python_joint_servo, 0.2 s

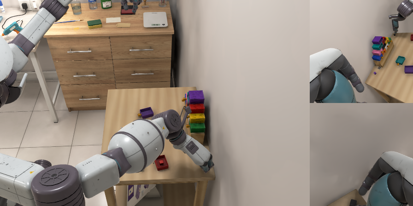R joints 145 32 -114 89 62 -74 124, 957 -157 859, 27 21 -94, 59 -80 0, 11, tips 21 36 153, 23 80 155, 9 54 93. L joints 152 70 -71 88 107 -95 -10, 685 471 1209, 0 0 -100, -81 59 0, 12, tips 21 -36 153, 23 -81 155, 9 -54 93. Torso joints 240. Base. Camera 744 -831 1834, 3 72 -69, 100 -5 -1
right.servo_j([2.535, 0.561, -1.988, 1.549, 1.090, -1.283, 2.160])
right.gripper.move(0.011)
right.move_thumb(0.021, 0.036, 0.153)
right.move_index(0.023, 0.080, 0.155)
right.move_middle(0.009, 0.054, 0.093)
left.servo_j([2.653, 1.218, -1.248, 1.528, 1.859, -1.651, -0.181])
left.gripper.move(0.012)
left.move_thumb(0.021, -0.036, 0.153)
left.move_index(0.023, -0.081, 0.155)
left.move_middle(0.009, -0.054, 0.093)
torso.move(0.240)
base.move(0.000, 0.000, 0.000)

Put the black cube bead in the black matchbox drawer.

right.servo_j([2.520, 0.580, -1.982, 1.546, 1.052, -1.225, 2.149])
right.move_index(0.023, 0.081, 0.155)
left.servo_j([2.652, 1.218, -1.248, 1.527, 1.860, -1.651, -0.182])
left.move_middle(0.008, -0.054, 0.092)
